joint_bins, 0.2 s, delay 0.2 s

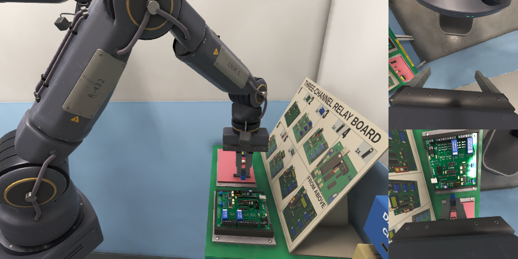R joints 32 27 2 91 -23 53 -42, 432 -459 81, 0 0 -100, -41 91 0, 12. L joints -44 25 1 82 -15 87 47, 377 -16 319, 0 0 -100, 0 100 0, 110. Torso joints 507. Base. Camera -75 -631 460, 76 49 -43, 52 -85 -4

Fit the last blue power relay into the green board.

146 120 126 136 134 122 104 22 128 128 128 128 128 128 128 255 128 128 128 128
